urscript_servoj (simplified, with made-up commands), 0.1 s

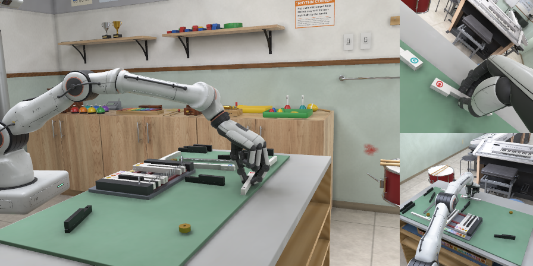R joints 2 56 47 -19 47 -2, 922 -23 33, 1 0 -100, 99 -16 1, 7, tips 21 52 177, 34 81 178, 9 82 178, -14 57 88, -30 57 79. Torso joints 385. Base. Camera 999 -1211 387, -19 97 -17, 98 18 -4
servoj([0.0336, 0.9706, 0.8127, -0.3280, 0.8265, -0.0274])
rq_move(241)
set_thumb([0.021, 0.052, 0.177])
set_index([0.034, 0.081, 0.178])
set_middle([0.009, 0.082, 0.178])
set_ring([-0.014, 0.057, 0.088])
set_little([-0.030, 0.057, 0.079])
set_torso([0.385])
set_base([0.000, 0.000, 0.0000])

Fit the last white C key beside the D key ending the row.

rq_move(255)
set_thumb([0.023, 0.073, 0.170])
set_index([0.032, 0.070, 0.175])
set_middle([0.009, 0.074, 0.174])
set_ring([-0.014, 0.058, 0.084])
set_little([-0.030, 0.058, 0.076])
